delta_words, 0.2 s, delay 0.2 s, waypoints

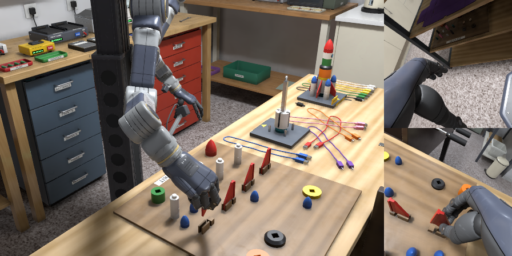R 26 539 703, 17 96 23, 81 0 -59, 2, tips 15 37 124, 24 53 125, 6 55 125, -10 41 65, -21 39 59. L -28 777 1650, 0 100 0, -99 0 13, 96, tips 15 12 123, 21 -106 124, 4 -106 125, -13 -107 122, -28 -104 102. Base. Camera 1428, -1 45 89, 100 1 0

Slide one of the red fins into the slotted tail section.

R right 40 up 37 away 74 tipaway 0 close 2t501510497i499496498m500496498r500500495l501501495 L right 0 tipaway 0 B500500500
